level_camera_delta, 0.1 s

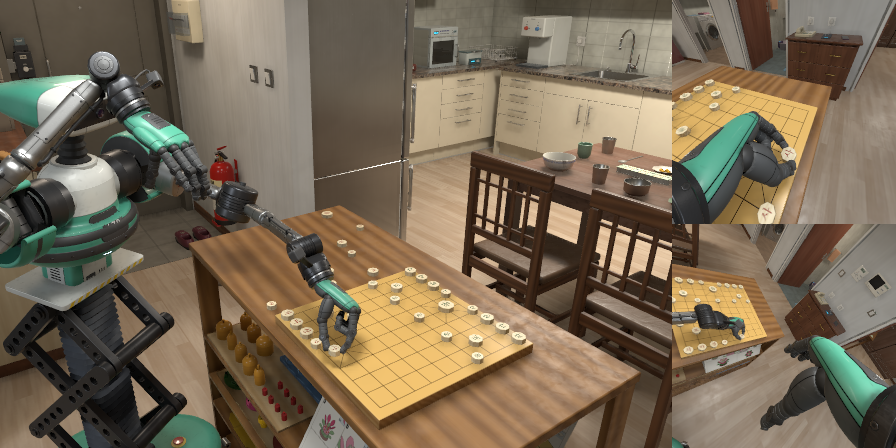R -288 323 924, 0 100 0, 93 0 -37, 96, tips 15 -12 123, 21 106 124, 4 106 125, -13 107 122, -28 104 102. L -12 681 939, -16 83 -54, -96 -1 28, 10, tips 16 -29 124, 15 -63 125, 6 -45 63, -10 -43 56, -22 -42 51. Base. Camera 751, -1 40 92, 100 2 0

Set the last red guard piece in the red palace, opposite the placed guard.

R500500501 L508502489501494499490t501488497i502511496m500500501r500500500l500500500 B500500500
